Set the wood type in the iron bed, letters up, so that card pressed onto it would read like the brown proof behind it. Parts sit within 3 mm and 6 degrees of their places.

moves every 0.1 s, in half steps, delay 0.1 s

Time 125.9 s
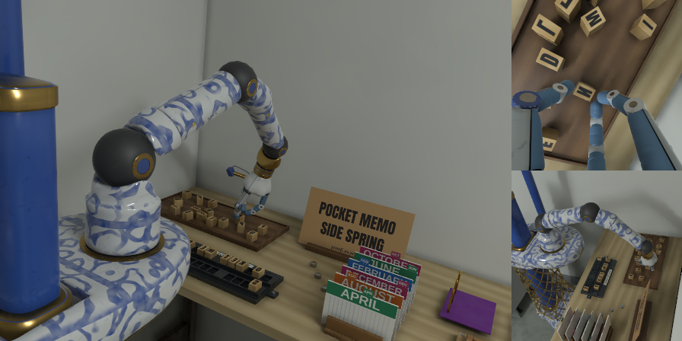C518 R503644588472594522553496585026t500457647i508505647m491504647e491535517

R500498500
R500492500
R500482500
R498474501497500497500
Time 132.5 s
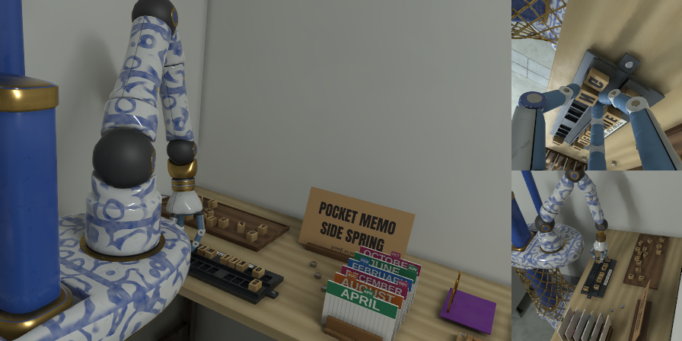C518 R467644519513597481554509584021t500466646i510505646m492506647e444505511

R498502507
R500502504507500502500
R501504497512500504500
R504504494517500506500
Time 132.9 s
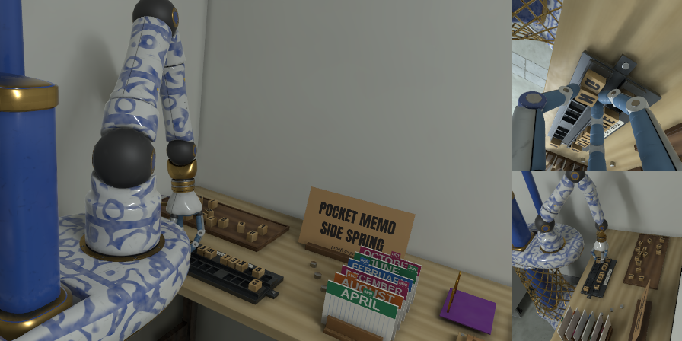C518 R467645519512598484554507584021t500465646i510505646m492505647e445505511

R504506494520500507500
R504506494518500508500
R504504494514500508500
R503502497508500503500
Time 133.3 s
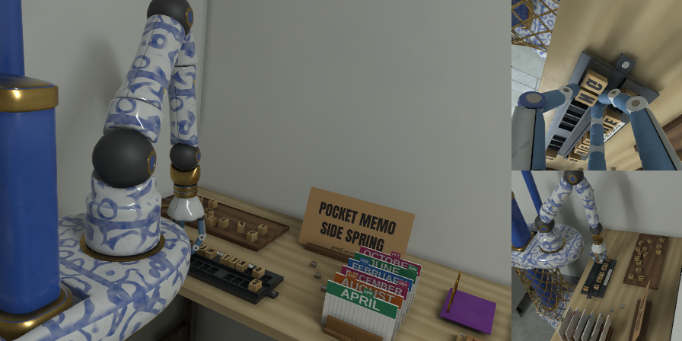C518 R468646518507600496553500584021t500465646i510505646m492505647e453503508

hold
R500502500
hold
Rt500491500i497500500m499500500
Ri495500500m498500500
